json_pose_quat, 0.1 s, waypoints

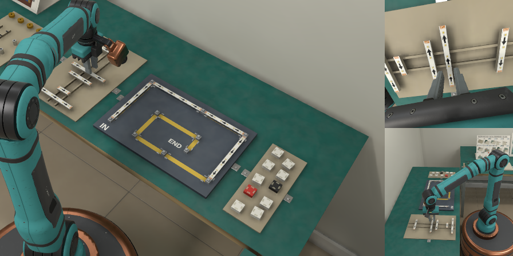R 589 130 50, 0 -1 -100, 99 -15 0, 23. Camera -392 -541 1179, 60 18 -78, 36 -93 7
{"arm": {"position": [0.589, 0.130, 0.050], "rotation": [0.004, 0.759, 0.651, -0.003], "gripper": 0.023}}

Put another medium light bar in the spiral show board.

{"arm": {"position": [0.595, 0.149, 0.044], "rotation": [0.001, 0.782, 0.623, 0.000]}}
